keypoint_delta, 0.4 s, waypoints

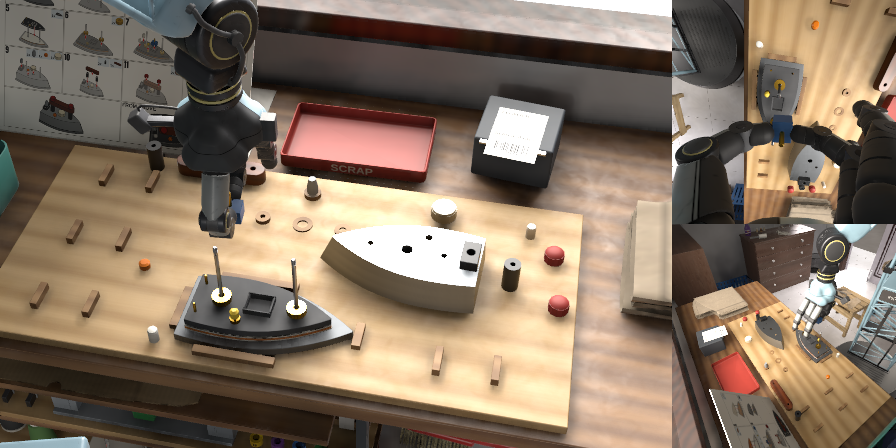R -141 877 907, 1 100 2, 13 -2 99, 18, tips 0 -24 157, 30 95 176, 0 17 159, -30 98 175. Base. Camera 1088, -1 71 71, 100 2 0

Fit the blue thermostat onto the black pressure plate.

R525548487501499515502500485t500511494i500500500m500482491r500500500 B500500500
